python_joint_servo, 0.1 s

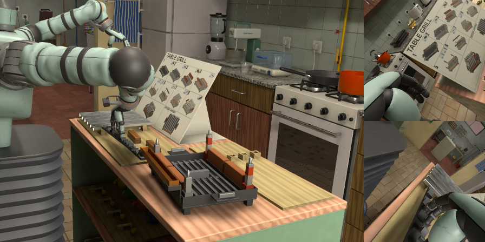R joints 79 77 -82 133 -97 44 149, 343 -126 939, 1 0 -100, 5 100 0, 50, tips 12 8 105, 19 76 105, 3 64 104. L joints 50 85 -18 99 120 -90 28, 509 370 1117, 0 -1 -100, -90 44 0, 40, tips 13 -13 104, 18 -65 105, 3 -66 105. Torso joints 249. Base. Camera -73 -1350 1340, 44 86 -27, 89 -45 4
right.servo_j([1.375, 1.343, -1.439, 2.326, -1.691, 0.773, 2.592])
right.gripper.move(0.050)
right.move_thumb(0.012, 0.008, 0.105)
right.move_index(0.019, 0.076, 0.105)
right.move_middle(0.003, 0.064, 0.104)
left.servo_j([0.880, 1.477, -0.308, 1.723, 2.098, -1.575, 0.486])
left.gripper.move(0.040)
left.move_thumb(0.013, -0.013, 0.104)
left.move_index(0.018, -0.065, 0.105)
left.move_middle(0.003, -0.066, 0.105)
torso.move(0.249)
base.move(0.000, 0.000, 0.000)

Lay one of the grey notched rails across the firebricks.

right.servo_j([1.414, 1.427, -1.381, 2.345, -1.564, 0.835, 2.505])
right.gripper.move(0.035)
right.move_thumb(0.014, 0.025, 0.103)
right.move_index(0.017, 0.060, 0.104)
left.servo_j([0.880, 1.476, -0.308, 1.723, 2.097, -1.575, 0.487])
